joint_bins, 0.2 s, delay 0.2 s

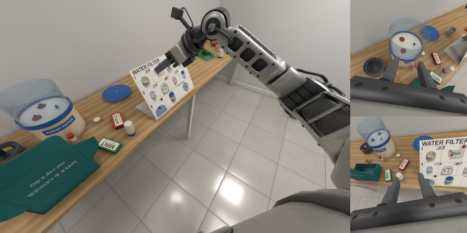R joints 65 41 -47 100 -104 69 -2, 556 -109 366, 49 58 -65, 77 -64 0, 43. L joints 55 88 -46 100 -91 50 1, 515 457 364, 75 -13 -65, -17 -98 0, 43. Torso joints 484. Base. Camera 116 -24 577, 66 -20 -73, -29 -96 0

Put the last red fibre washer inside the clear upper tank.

128 127 127 128 127 128 129 99 127 129 128 128 129 127 127 99 128 122 128 124
